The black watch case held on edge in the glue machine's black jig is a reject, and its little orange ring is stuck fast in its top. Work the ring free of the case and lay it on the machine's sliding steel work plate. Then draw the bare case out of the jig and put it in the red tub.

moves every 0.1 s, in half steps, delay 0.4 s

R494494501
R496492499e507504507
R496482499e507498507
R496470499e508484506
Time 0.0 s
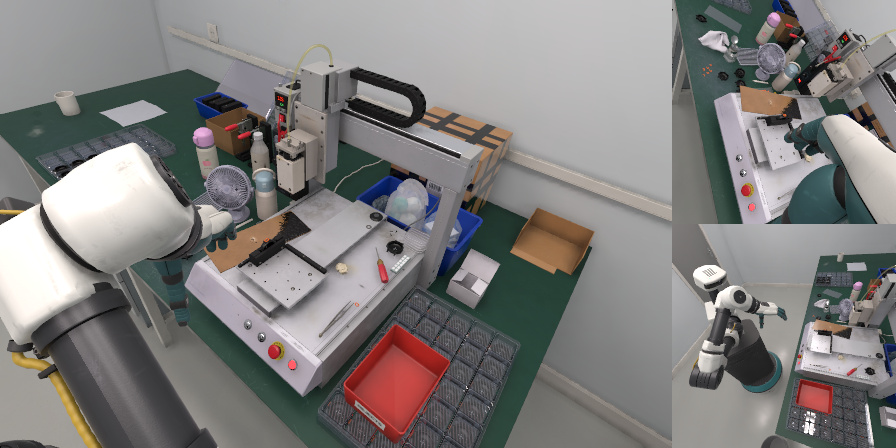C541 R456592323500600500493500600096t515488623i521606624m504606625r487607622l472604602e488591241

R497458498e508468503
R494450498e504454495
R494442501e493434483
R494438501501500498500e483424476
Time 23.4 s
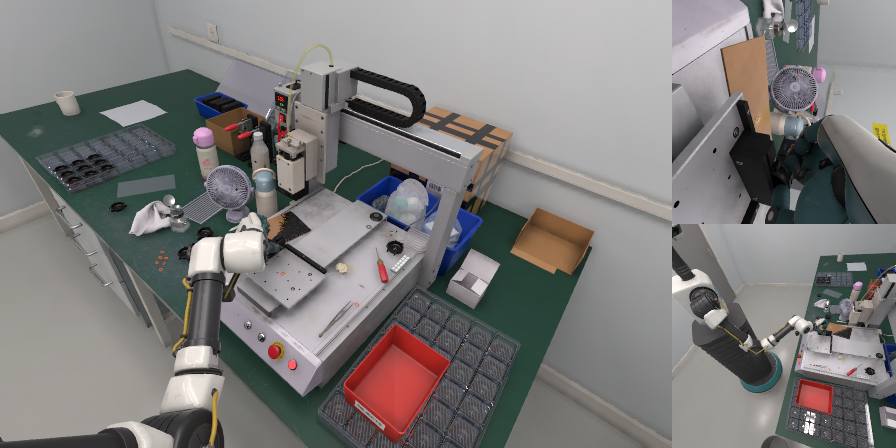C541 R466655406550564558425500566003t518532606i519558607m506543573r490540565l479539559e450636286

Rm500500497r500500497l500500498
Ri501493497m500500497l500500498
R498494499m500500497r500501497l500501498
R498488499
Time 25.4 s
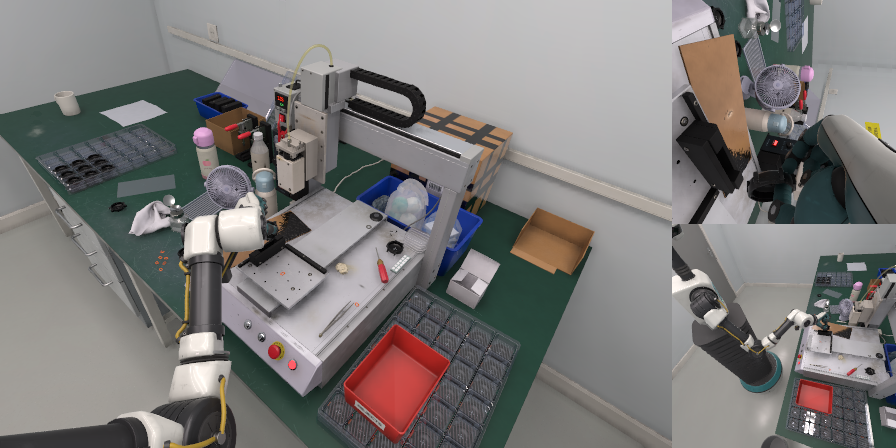C541 R466641406550564558425500566000t518536606i519554607m507544564r490542557l478541552e454633289

R557508445488536506500
R557510445488536506500
R557508448487536508500
R557508448487536508500
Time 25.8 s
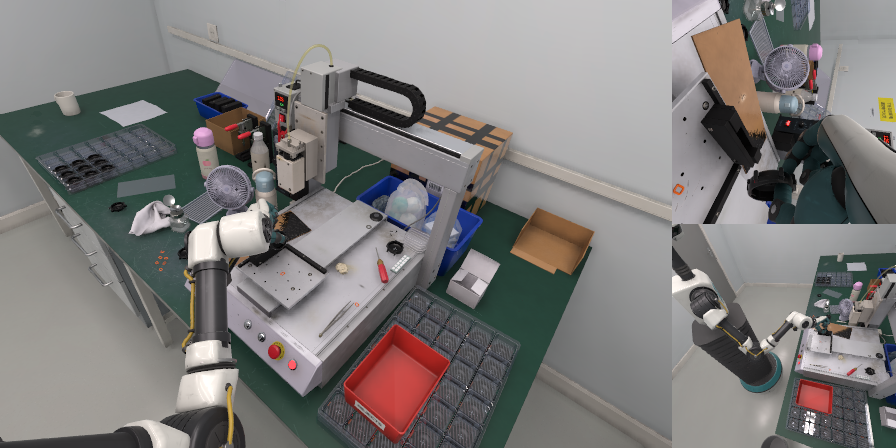C541 R472643400555569548433501575000t518537606i519554608m507544566r490542559l479540553e459632284

R559510446488536506500
R559510446488536506500
R559510446487536508500
R559510449487534508500t500503498i501497498
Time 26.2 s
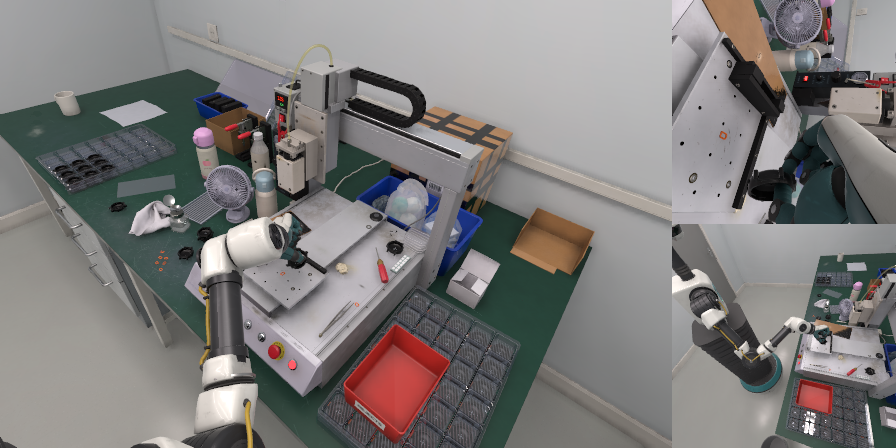C541 R487646386561576524457506590000t518537606i519553608m507544566r490541559l479540553e467628278

R560510447487534508500t500503499
R560510447487536508500
R560510447488536506500
R560510447488536506500
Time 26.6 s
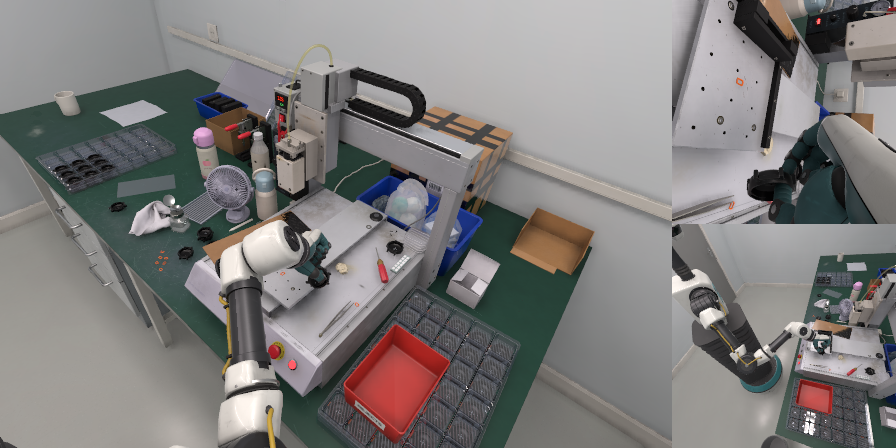C541 R498648376560580504478511597000t518537606i519553608m507544566r490541559l479540553e476621273

R560510447487534508500
R560510447487534508500
R561510446487534508500
R561510446488536506500
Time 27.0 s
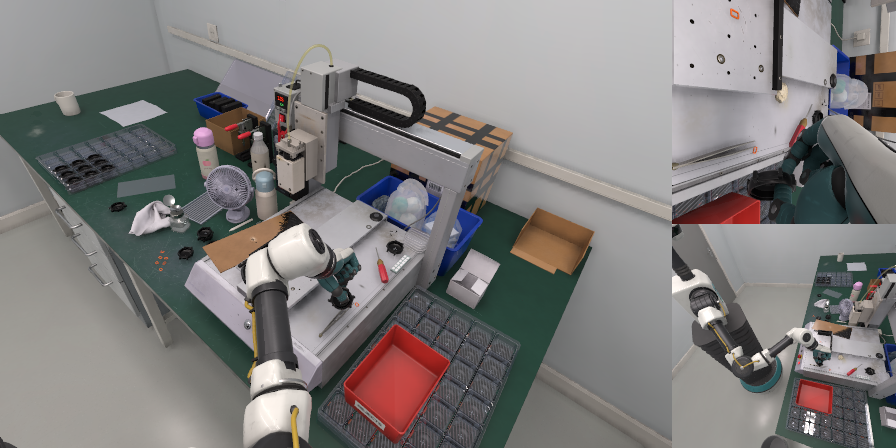C541 R513652363552583480506521598000t518537606i519553607m507544566r490541559l479540553e483612269

R561510446488536506500
R559512446489534509500
R561512446487534508500
R554518452489530505500t500504498
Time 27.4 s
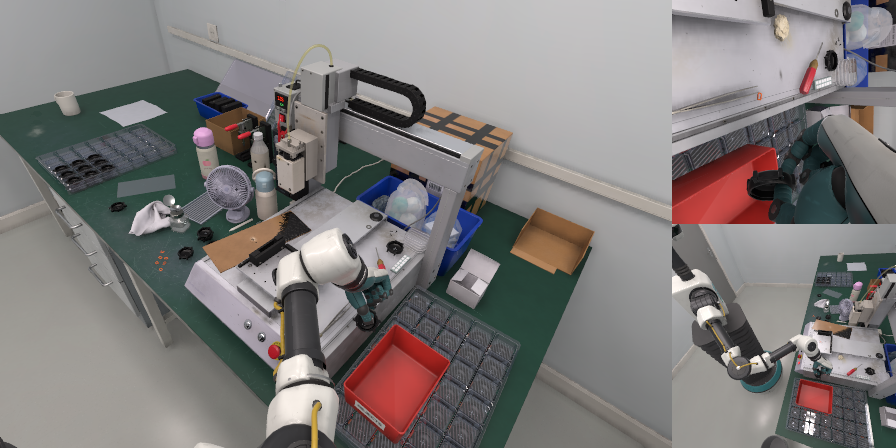C541 R525655351540583460528530591000t518537606i519553607m507544566r490541559l479540553e488604268

R535534466492522504500t500505498i500496498m500500499r500501499l500501499
R517534480496512502500m500500498r500501498
Rt501506497i501495497m500500497l500501498
R500500497t501505497r499501498
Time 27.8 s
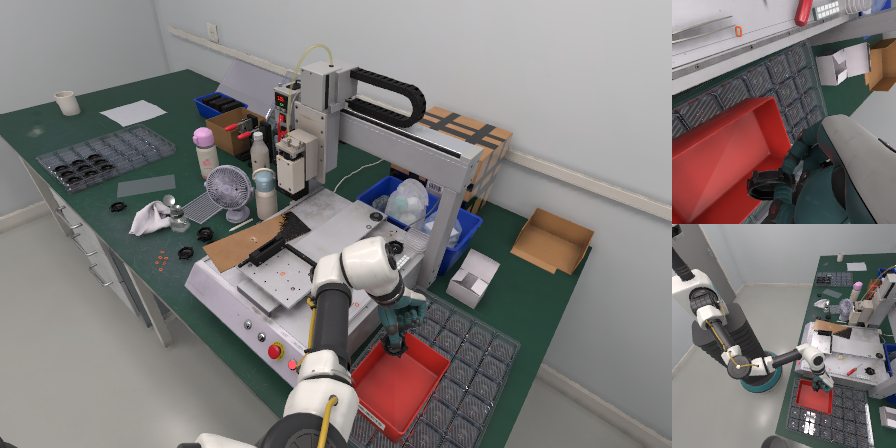C541 R539658339522580445548540578000t518537606i519553607m507544566r490541559l479540553e489603271

Rt500503499i500497499m500500499
Rt500502499m500500501r500500501l500500501
Rm500500502
Rm500500503r500499502l501499502
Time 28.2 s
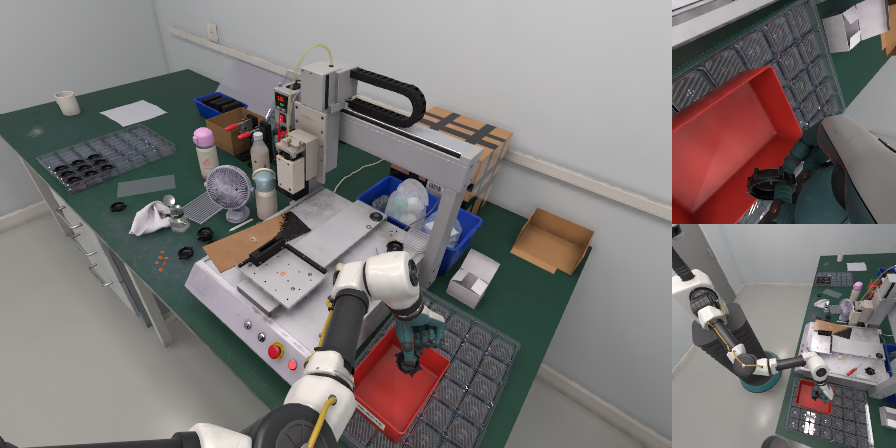C541 R544664334514579440555544571000t517537606i519553608m507544565r490542558l478541553e486607275

R496496499
hold
R496496499
hold
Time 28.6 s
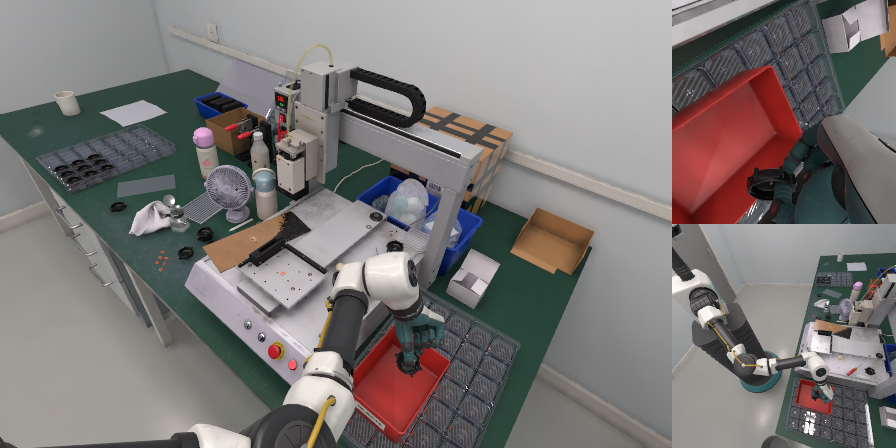C541 R544664334514579440555544571000t518537606i519553608m507544564r490543557l478541552e485607275

hold
R494522501
R490548503
R489566505t500503498i501497498
R492566504
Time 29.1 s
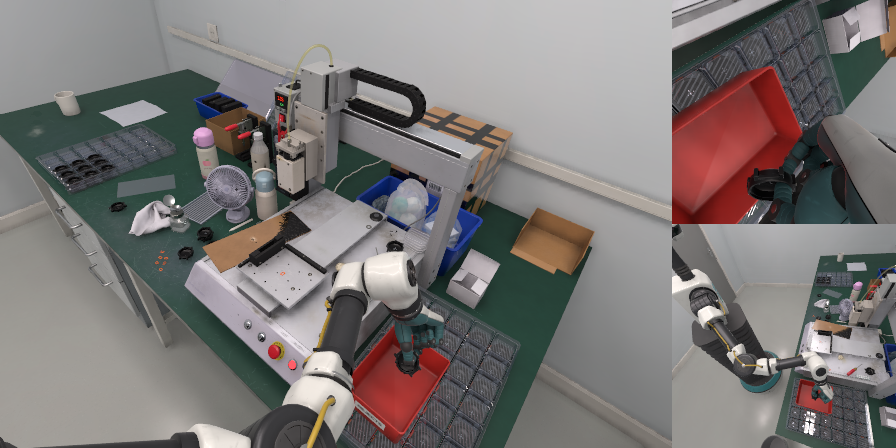C541 R543664334514579440555544571000t518537606i519553608m507544566r490542559l479540553e485608275

R492564501
R494556498500498497500t500504498
R497540498i500496498m500500499r500500499l500501499
R497524498i500497498m500500498r500501498
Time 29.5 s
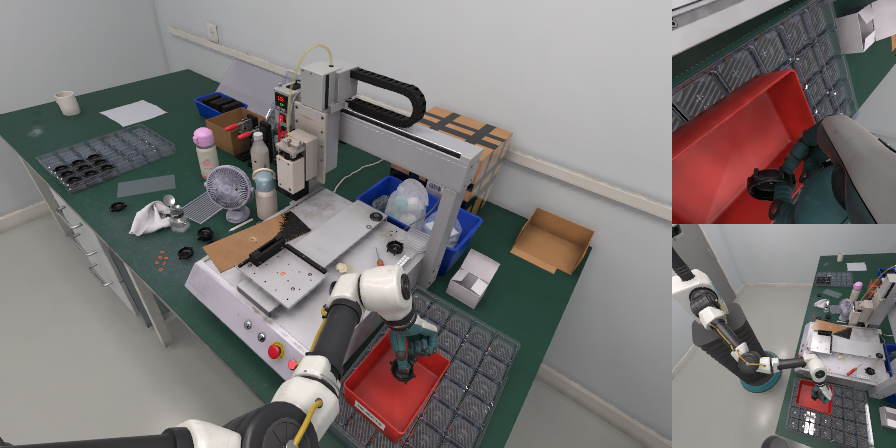C541 R542675335514579440555544571000t518537606i519553608m507544566r490542559l479540553e481613279

R498514499t500503499i500498499m500500499r500500499
R497512498l500500501
Rm500500501r500499501
Rr500500501
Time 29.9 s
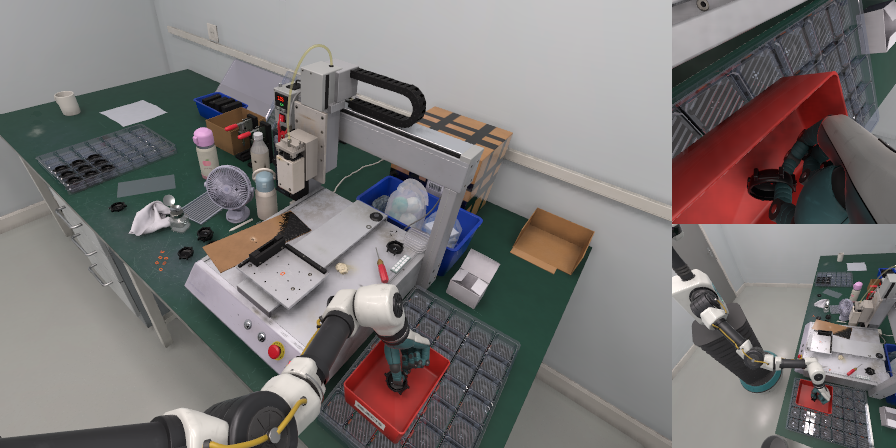C541 R542686335515578440555544571000t517537606i519553608m507544566r490542558l479541553e474619284

hold
hold
R498496499
Rt500502499m500500501
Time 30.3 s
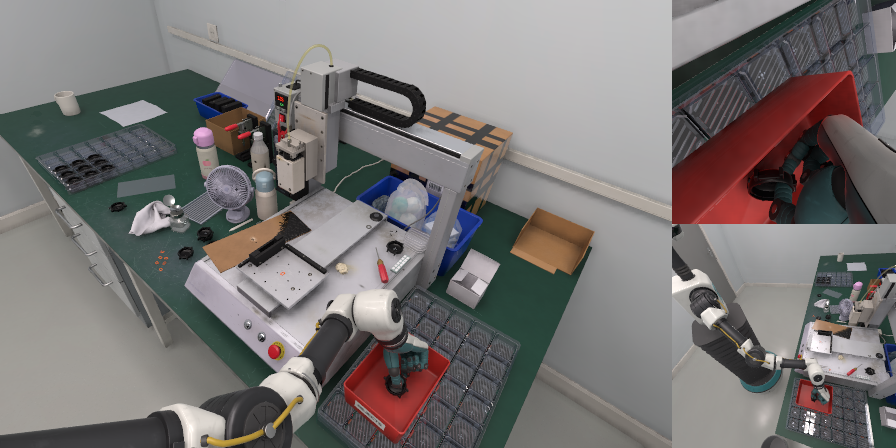C541 R542689335515578440555544571000t517537606i519553608m507544566r490542559l478541554e472620286

Rt500501500i500499500
R497494498t500499500i500501500m500500499
Rt500497500i500503500m500500499
Rt500495500i499505500
Rt499489500i498514499m500500502r500499503l500500502
Rt500491501i498511500m500500506r500498503
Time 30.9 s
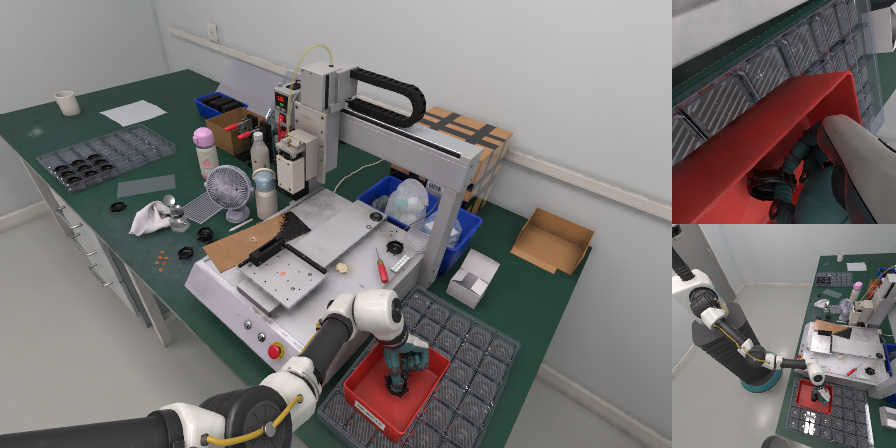C541 R542689335515578440555544571000t517537606i519553608m507544566r490542559l478541554e472619287

Rt500494500i499508500r500498504l501498503
Rm499500506r500499503l501498503
Rm499499504l501499503
Rr500500502
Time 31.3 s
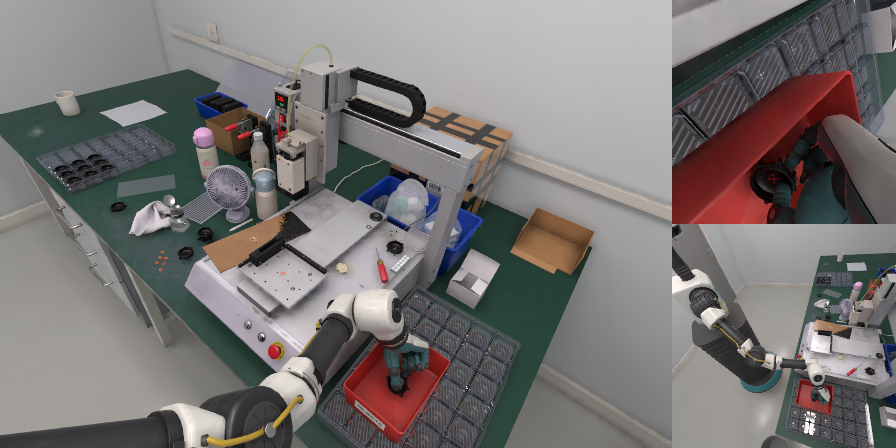C541 R542689335515579440555544571005t517532606i518560608m507544566r490542559l478541554e473619286

Rr500500502l500500502
hold
hold
R497484498t498489502i498512501
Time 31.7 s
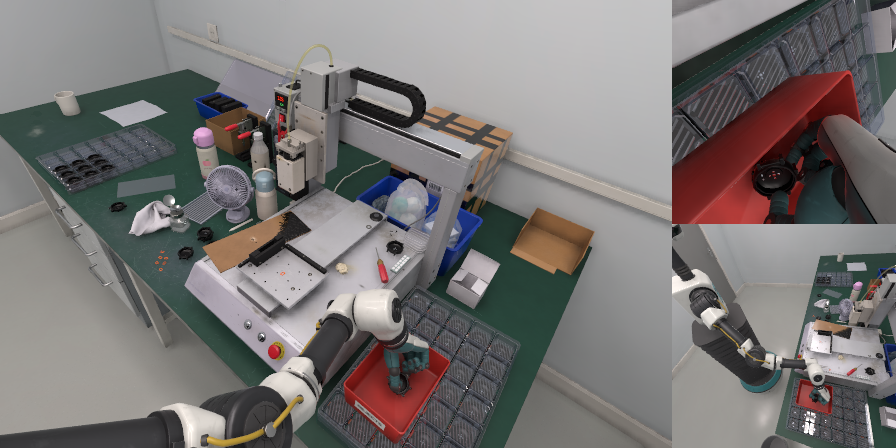C541 R542689335515578440555544571015t517526606i517568608m506544573r490540564l479539558e473619286

R497470498t497485509i498514508
R497456498t497486508
R497446498i499507506
R498432499t499496502
R498418499
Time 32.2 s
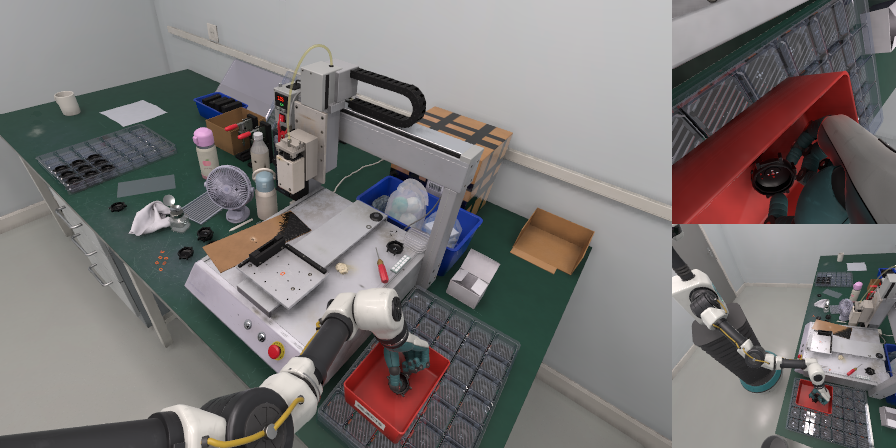C541 R542687335515578440555544571023t516521608i516573609m506543574r490540566l478539560e473619286

R497410498t501499500i500501500
R497412498
R496426499t501500500
R496442499
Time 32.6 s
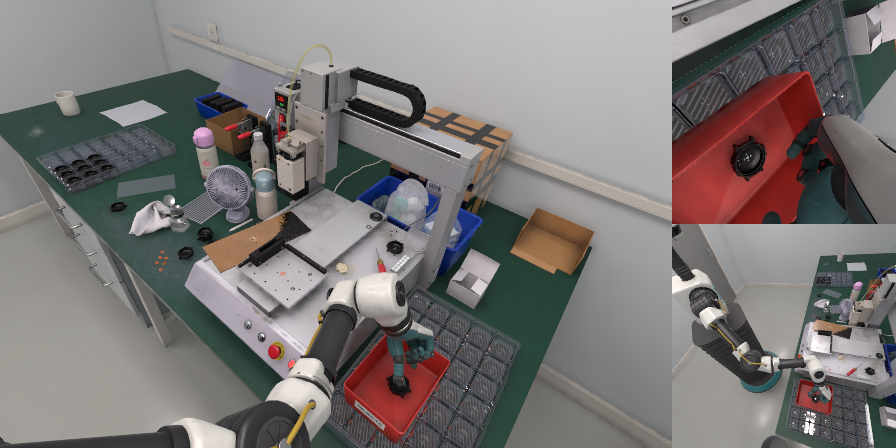C541 R542678335516579440555543571038t514510615i515583616m506543574r490540566l478539560e478616280

R497466498
hold
hold
hold
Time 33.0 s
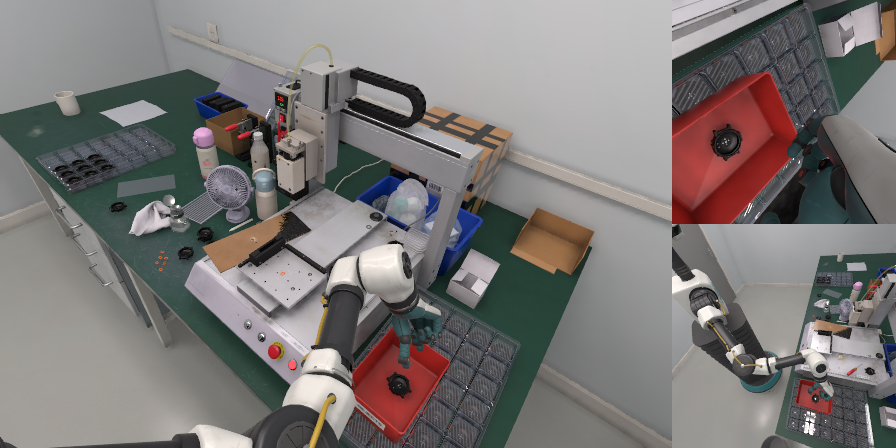C541 R542660335516579440555543571040t515509615i515584616m506543574r490540566l478539560e486606274

hold
hold
hold
hold
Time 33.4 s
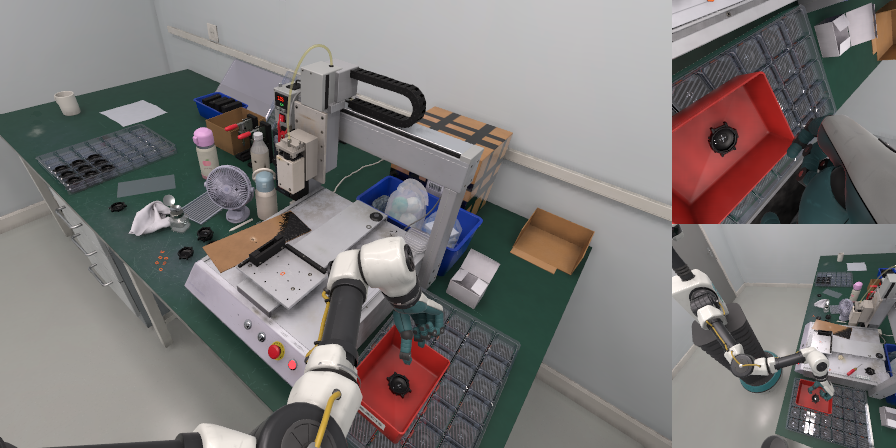C541 R542657335515579440555544571040t515509615i515584616m506543574r490540566l478539560e488603273

hold
hold
hold
hold
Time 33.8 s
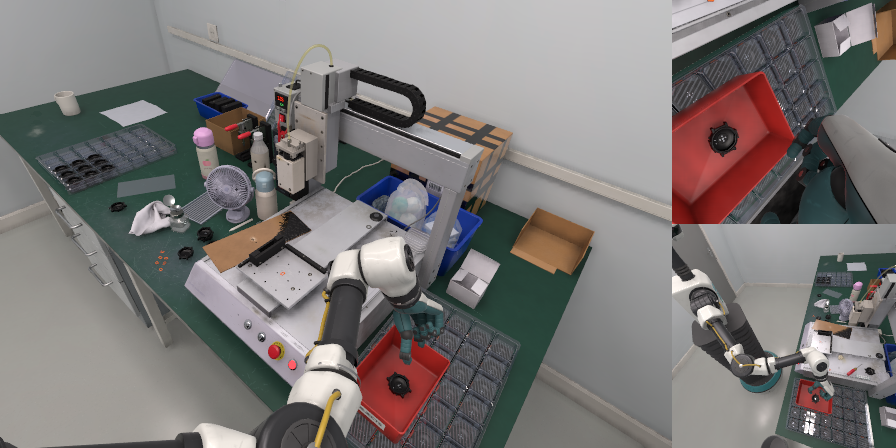C541 R542657335515578440555544571040t515509615i515584616m506543574r490540566l478539560e488603273

hold
hold
hold
hold
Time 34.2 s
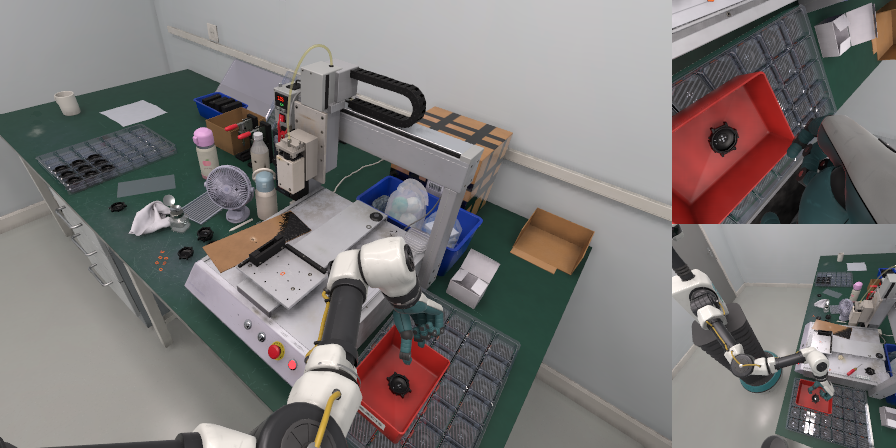C541 R542657335515578440555544571040t515509615i515584616m506543574r490540566l478539560e488603273

done
